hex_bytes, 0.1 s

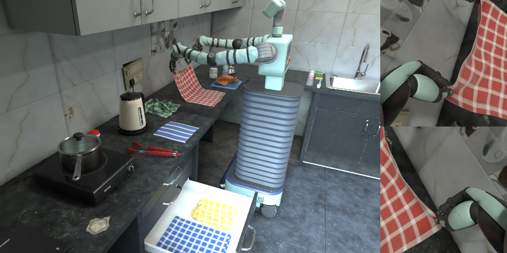R 4 554 2276, 0 100 0, -100 0 4, 0, tips 13 36 103, 18 46 105, 4 45 104. L -112 553 2014, 0 100 0, 50 0 -87, 0, tips 15 -38 103, 19 -45 106, 3 -43 104. Base. Camera 1597, 1 45 89, 100 -2 0

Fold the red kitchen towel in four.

8067C58448018007E8FFF8008008008008008008008008008338278457FE7FF7F3FF5800800800800800800800800800800800800
